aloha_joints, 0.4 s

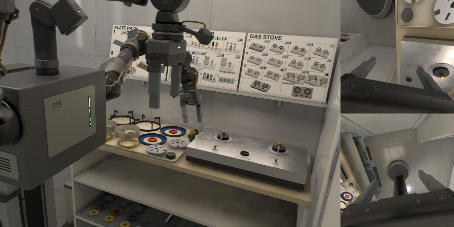R joints 164 -1 -141 93 -32 72 -172, 450 -76 479, 0 0 -100, 0 -100 0, 110. L joints 25 117 -38 114 -47 30 96, 344 564 213, 27 -31 -91, 31 93 -22, 110. Torso joints 723. Base. Camera 669 -642 631, -33 90 -30, 93 36 5
[0.429, 2.038, -0.670, 1.981, -0.824, 0.530, 1.674, 1.00, 2.859, -0.016, -2.456, 1.615, -0.554, 1.250, -3.004, 1.00, 0.723, 0.000, 0.000, 0.000]

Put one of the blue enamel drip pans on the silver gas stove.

[0.214, 2.225, -0.612, 1.980, -0.834, 0.530, 1.559, 1.00, 2.858, -0.015, -2.455, 1.616, -0.554, 1.248, -3.003, 1.00, 0.724, 0.000, 0.000, 0.000]
